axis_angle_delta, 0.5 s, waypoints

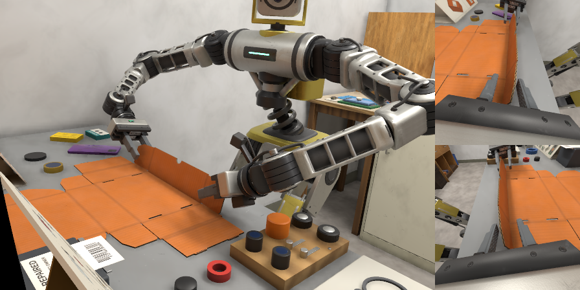R 400 -146 41, 7 85 -52, 99 3 17, 40. L 415 155 40, -1 -85 -52, -98 12 -18, 40. Base. Camera 936 695 391, -67 -68 -30, -73 69 5

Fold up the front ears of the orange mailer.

right position: -0.2 -0.2 0.2; rotation: -0.98 -0.06 -0.18 35.6; gripper: 3.7
left position: -0.1 0.3 0.3; rotation: 0.97 -0.13 0.19 35.7; gripper: 3.7
base: 0.0 0.0 0.0
